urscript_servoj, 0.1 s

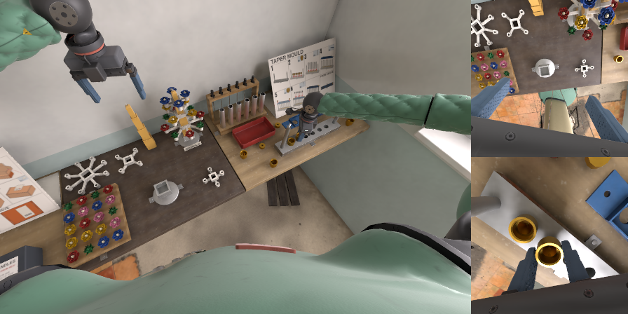R joints 63 59 -96 99 70 -64 -28, 690 -388 59, 0 0 -100, 96 -27 0, 35. L joints 74 60 -68 130 -91 101 -111, 588 251 464, 0 0 -100, 0 -100 0, 110. Torso joints 946. Base. Camera 133 -9 839, 52 -6 -85, -12 -99 0
servoj([1.0967, 1.0232, -1.6669, 1.7353, 1.2153, -1.1255, -0.4893]) # right
rq_move(173) # right
servoj([1.2957, 1.0477, -1.1805, 2.2728, -1.5838, 1.7695, -1.9445]) # left
rq_move(0) # left
set_torso([0.946])
set_base([0.000, 0.000, 0.0000])

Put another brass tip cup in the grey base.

servoj([1.0910, 1.0192, -1.6673, 1.7279, 1.2122, -1.1202, -0.4908]) # right
rq_move(254) # right
set_base([0.000, 0.000, 0.0004])
